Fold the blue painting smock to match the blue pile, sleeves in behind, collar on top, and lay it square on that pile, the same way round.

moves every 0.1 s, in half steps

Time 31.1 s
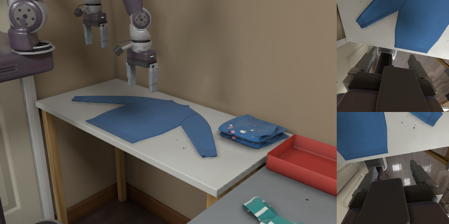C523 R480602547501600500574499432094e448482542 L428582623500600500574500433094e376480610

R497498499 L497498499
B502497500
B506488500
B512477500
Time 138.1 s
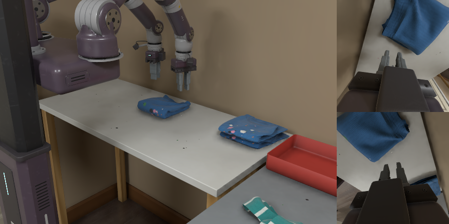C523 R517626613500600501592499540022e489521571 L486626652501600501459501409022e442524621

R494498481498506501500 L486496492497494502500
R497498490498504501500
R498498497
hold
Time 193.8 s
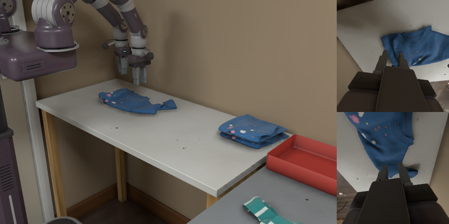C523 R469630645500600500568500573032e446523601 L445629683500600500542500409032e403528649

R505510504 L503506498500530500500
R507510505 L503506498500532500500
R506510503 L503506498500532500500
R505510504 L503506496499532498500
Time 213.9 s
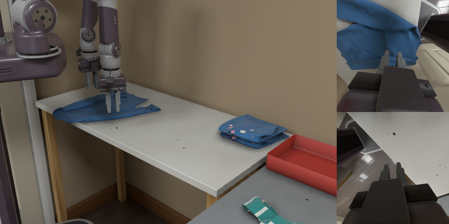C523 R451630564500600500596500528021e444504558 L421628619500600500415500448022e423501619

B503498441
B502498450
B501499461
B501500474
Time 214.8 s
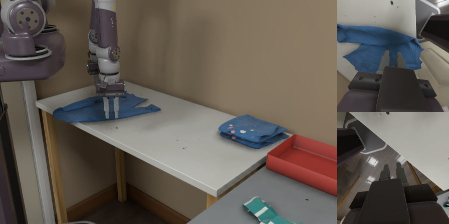C523 R452630550500600500599500511021e444504545 L432628609500600500407500463022e434501609

L507498505500500500514
L516498512500498500500
L526500518500496500500
L532502521
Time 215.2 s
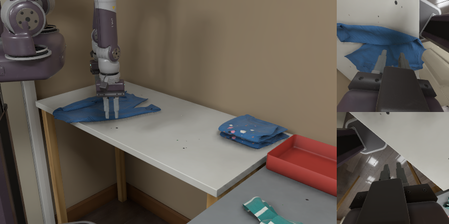C523 R452630550500600500599500511021e444504545 L435628612500600500408500462036e435501612

L539502524500496500500
L545502527500494500500
L551504529502494499500
L553508530502494499500
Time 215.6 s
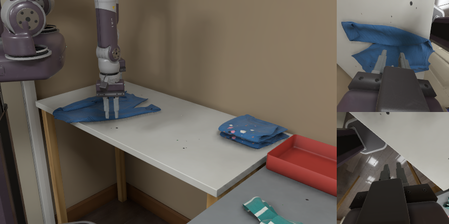C523 R452630550500600500599500511021e444504545 L445629618500600500409500459036e437502617

L558510529500494500500
L561510530500494500500
L562512529501494497500
L561514528501494497500
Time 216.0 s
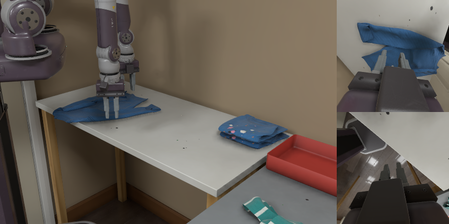C523 R452630550500600500599500511021e443504545 L459632624500600500411500455036e441507621

L559514524500492500500
L558514522500492500500
L557518521502492499500
L553522516502492499500
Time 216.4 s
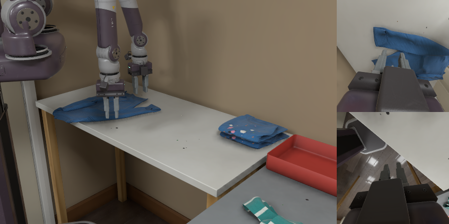C523 R452630550500600500599500511021e443504545 L472636629499600500414499449036e445514624

L549522514501492497500
L545522511501492497500
L537520509502494499500
L531518506502496499500
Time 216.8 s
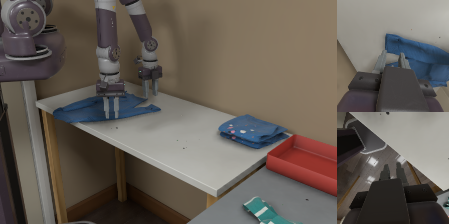C523 R452630550500600500599500511021e443504545 L481641632499600500416500445036e449523625

L525514504499496498500
L519512501499496498500
L510506501
hold
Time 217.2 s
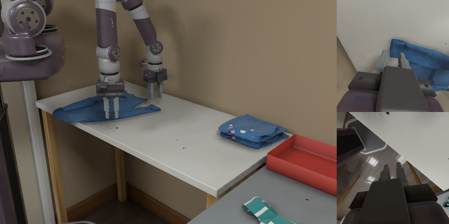C523 R452630550500600500599500511021e443504545 L487644633500600500418500443036e451527625

hold
hold
hold
L496500497
L495502498
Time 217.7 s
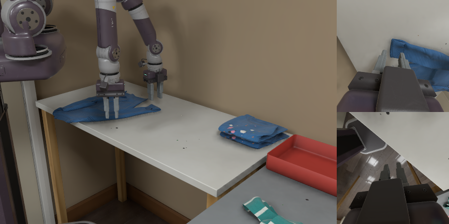C523 R452630550500600500599500511021e443504545 L487644633500600500418500443036e450527625

L493506499
L492510498500498500500
L492514498
L492516498502498499500
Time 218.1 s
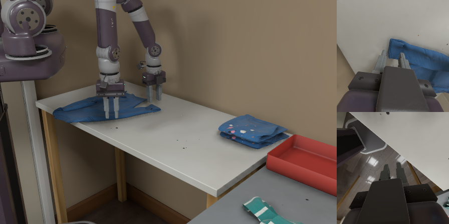C523 R452630550500600500599500511021e443504545 L485647633500600500419500442036e451529625

L495518498
L497520499
L497520499500500500500
L497520499
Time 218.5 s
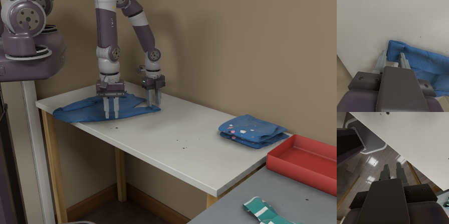C523 R452630550500600500599500511021e443504545 L485652633500600500419500441036e451533625

L500518500
L497514499
L497510499
L499506498
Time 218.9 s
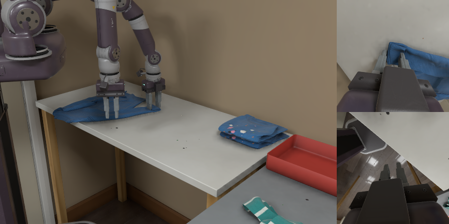C523 R452630550500600500599500511021e443504545 L485655633500600500419500441036e451537625

L499502498
hold
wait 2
L496500497500500500493
L494500497
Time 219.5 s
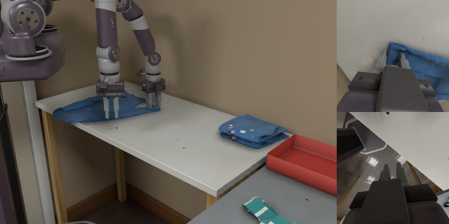C523 R452630550500600500599500511021e443504545 L484655632500600500419500442029e451537625

L493500495
L493500495500500500493
L493500495
L493500495500500500493
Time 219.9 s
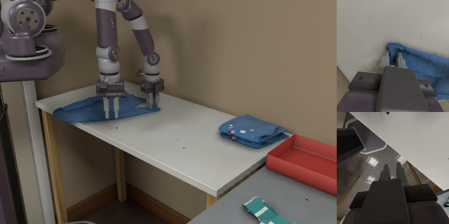C523 R452630550500600500599500511021e443504545 L484655632500600500419500442022e451536625

L491500496
L493500495500500500494
L494500497
L496500497500500500497
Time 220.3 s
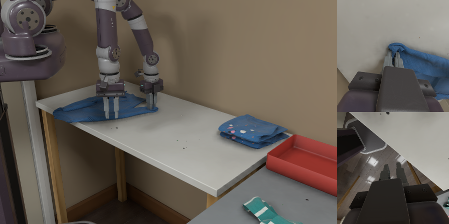C523 R452630550500600500599500511021e443504545 L482655631500600500419500441005e451536624

hold
L499500498500500500497
hold
hold
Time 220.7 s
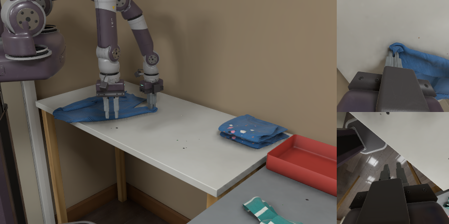C523 R452630550500600500599500511021e443504545 L482655631500600500419500441004e451536624

L496492497
L495482498502498499500
L492474498502496499504
L489466497500496500500
